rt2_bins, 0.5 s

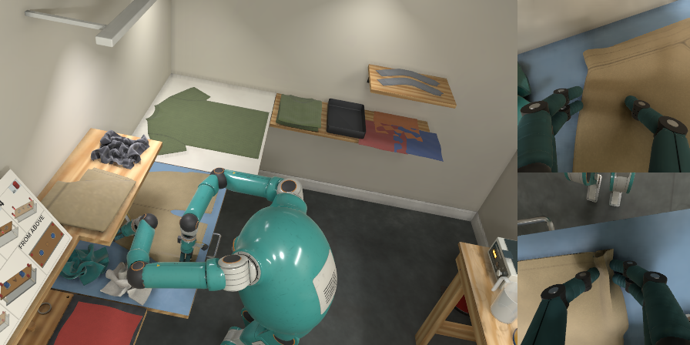R 357 86 817, 1 -3 -100, -24 97 -4, 15, tips 0 -14 145, 12 16 146, -12 20 146. L 693 132 820, 72 1 -69, -10 -99 -12, 60, tips 0 39 145, 12 -38 146, -12 -38 146. Base. Camera -289 1105 2351, 28 -71 -64, -88 -46 13

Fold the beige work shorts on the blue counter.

0 129 125 128 128 128 128 253 128 132 128 128 123 128 128 124 128 128 128 128 128 128 128 134 128 127 128 128 128 128 128 128 128 128 128 128
